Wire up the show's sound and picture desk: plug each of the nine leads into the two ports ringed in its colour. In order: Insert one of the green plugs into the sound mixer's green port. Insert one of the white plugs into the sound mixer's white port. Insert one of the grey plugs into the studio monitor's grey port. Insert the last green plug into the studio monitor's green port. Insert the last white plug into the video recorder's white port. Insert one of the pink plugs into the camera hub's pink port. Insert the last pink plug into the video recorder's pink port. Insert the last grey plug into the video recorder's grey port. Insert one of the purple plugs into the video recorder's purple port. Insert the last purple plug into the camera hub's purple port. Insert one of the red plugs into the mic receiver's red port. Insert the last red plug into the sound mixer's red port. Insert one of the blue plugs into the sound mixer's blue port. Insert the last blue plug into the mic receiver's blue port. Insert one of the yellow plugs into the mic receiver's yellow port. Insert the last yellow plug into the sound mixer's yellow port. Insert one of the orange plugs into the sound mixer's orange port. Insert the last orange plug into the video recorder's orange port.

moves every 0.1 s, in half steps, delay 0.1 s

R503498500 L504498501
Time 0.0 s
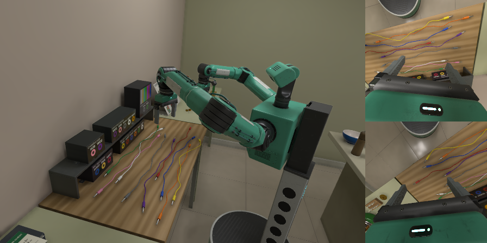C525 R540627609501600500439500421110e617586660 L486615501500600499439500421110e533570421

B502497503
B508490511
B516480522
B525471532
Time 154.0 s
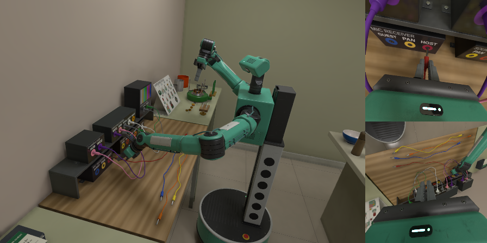C525 R527587590478593471474466410005e560566692 L425685511432570519526500597011e537617452

L500512503
hold
L502500501
hold
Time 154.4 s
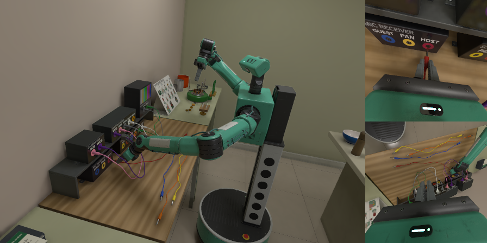C525 R527587590478593471474466410005e560566692 L425687511432571519526500597011e536617453

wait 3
L503496502
hold
L503496502
L503496502
hold
hold
L500496503
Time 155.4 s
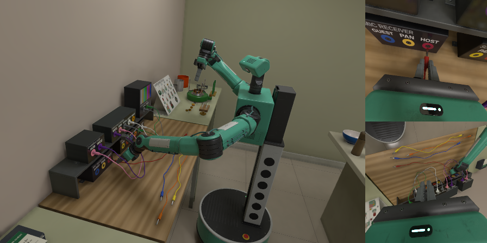C525 R527587590478593471474466410005e560566692 L425687512432571519526500597011e536617453

L498498503
L494498505
L492498504
L491496506499498502500
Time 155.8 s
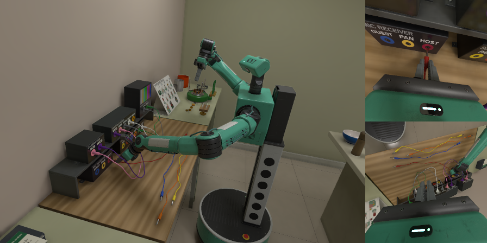C525 R527587590478593471474466410005e560566692 L423687512432571519526500597011e535617454

L489496505
L492496504
hold
hold
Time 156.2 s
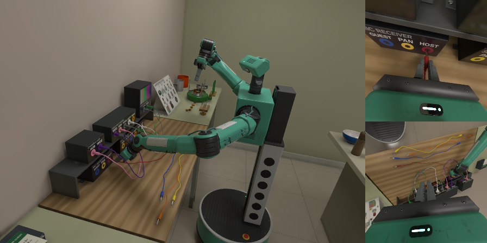C525 R527587590478593471474466410005e560566692 L421687513431571517525500597011e533617455

hold
L495496504500502500500
L488496506
L481496509500502503500
L476496510
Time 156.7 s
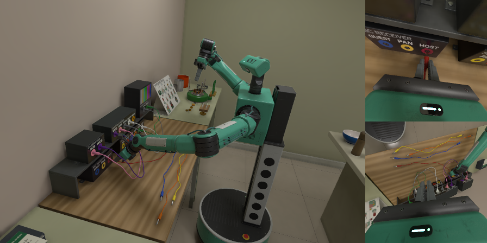C525 R527587590478593471474466410005e560566692 L420687513432571518526500597011e532617457

L470496511
L468496511502500504500
L473496510
hold
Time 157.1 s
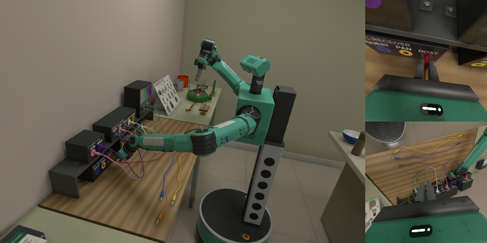C525 R528587590478593471474466410005e560566692 L416687514432571519526500597011e529617459

hold
L498494503499500504500
L510496500499500502500
L512496501
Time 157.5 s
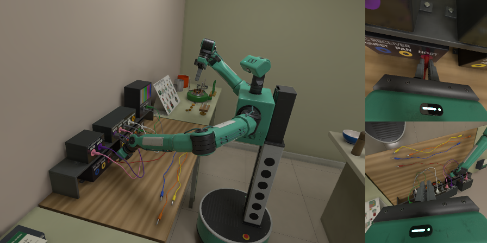C525 R527587590478593471474466410005e560566693 L416687514432571518526500597011e529617459

hold
hold
hold
L504496501500500500500 B500500500
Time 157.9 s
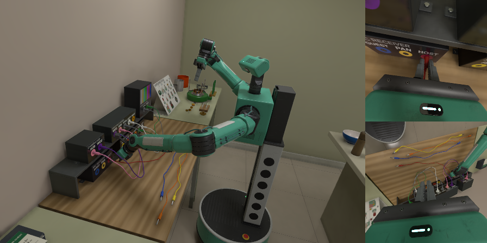C525 R527587591478593471474466410005e560566693 L416687514432571518526500597011e530617458

hold
hold
hold
hold
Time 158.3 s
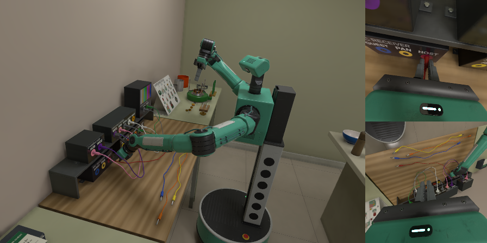C525 R527587591478593471474466410005e560566693 L416687514432571518526500597011e529617458

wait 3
L503496502500500500517
hold
hold
L503498500
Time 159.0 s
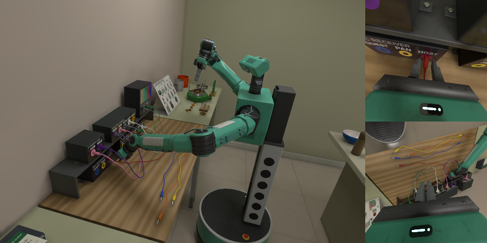C525 R527587591478593471474466410005e560566693 L416687514432571518526500597028e529617458

hold
L511492498
L527480497
L550462491
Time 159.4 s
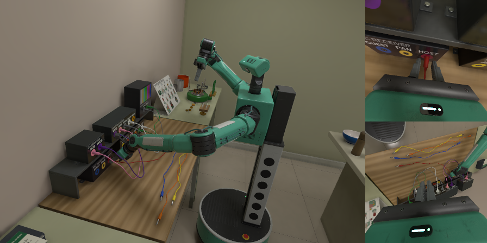C525 R527587591478593471474466410005e560566693 L417687513432571518526500597028e531617457

L576444483500502500500
L595432479500512500500
L604430481500526500500
L607438497500536500500
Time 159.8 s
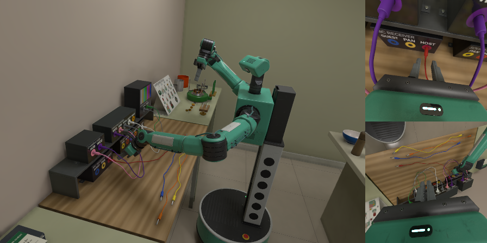C525 R527587591478593471474466410005e560566693 L433675510433571522531500595028e548618444

L609446523500542500500
L604460557500546500500
L595476584500546500500
L585488602500546500500
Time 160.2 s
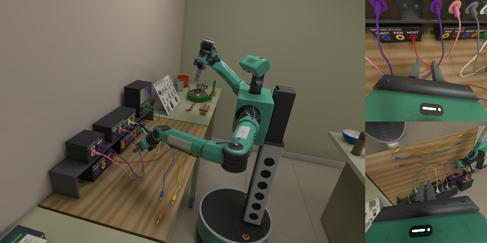C525 R527587591478593471474466410005e560566693 L455666516442570540557500582028e561621438

L578496611500546500500
Re497502498 L574498614500546500500e468484514
L574498614500546500500
L575496612500546500500
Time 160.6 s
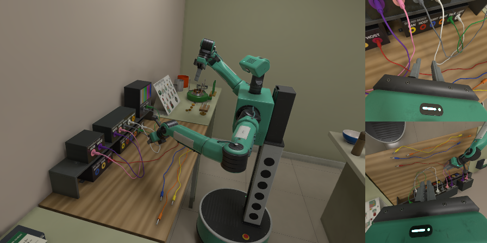C525 R527587591478593471474466410005e560566693 L470665538457571556580501560028e556618440

L576500610501546498500
L576498610501546498500
L575498609500544500500e433474543
L576498608500544500500
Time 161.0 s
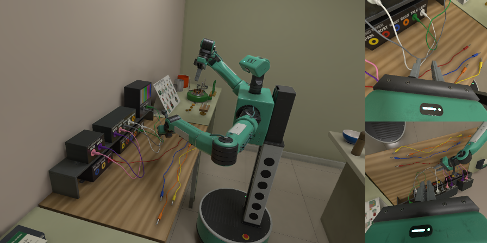C525 R527587591478593471474466410005e560566692 L486665561478571567595500530028e544615447

L576498608500544500500
L577500606500546500500
L575502605500546500500
L572518600500544500500e418496584
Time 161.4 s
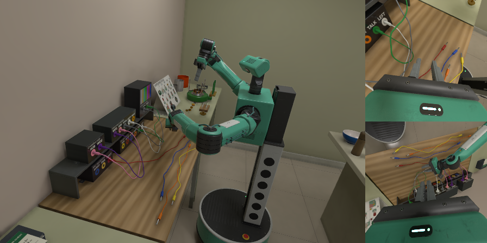C525 R527587591478593471474466410005e560566692 L501665583501571570600501498028e528611460

L567540592501544498500e423506585
L554564573501540498500
L539580549500536500500
L525576527500528500500
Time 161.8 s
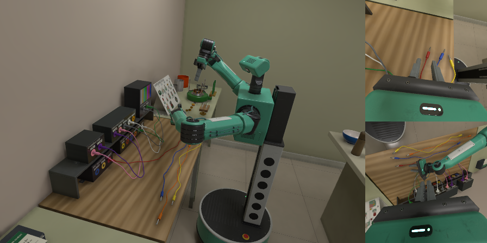C525 R527587591478593471474466410005e560566692 L513676601522571567595500468028e515616476

L512560514500516500500
L505538506502508501500
L503520502
hold
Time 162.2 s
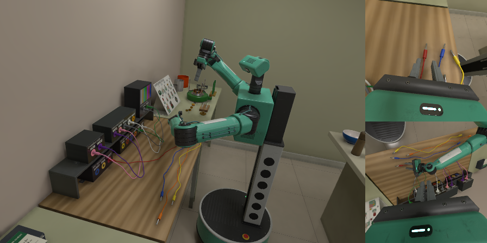C525 R527587591478593471474466410005e560566692 L515687603530570564591500458028e512622480

L502500501
hold
hold
L507502515
L510510527498500499500
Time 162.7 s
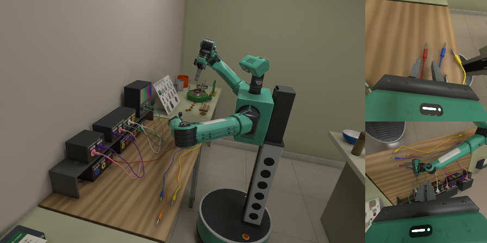C525 R527587591478593471474466410005e560566692 L515688604530570564591500458028e512623481

L512520538
L513528541
L513528534e480504542
L509524521e486502530
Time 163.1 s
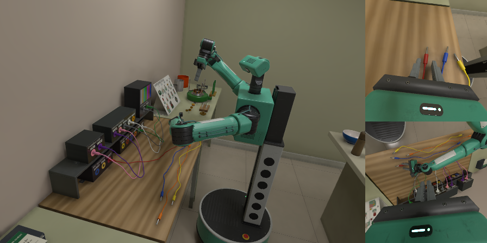C525 R527587591478593471474466410005e560566692 L517693611530571564591499457028e507624489

L506514509e494508515
L505508503
hold
hold
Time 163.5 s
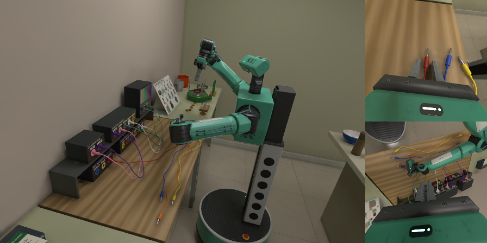C525 R527587591478593471474466410005e560566692 L518696613530571564591500458028e506625491

L502500501499500502471
hold
hold
hold
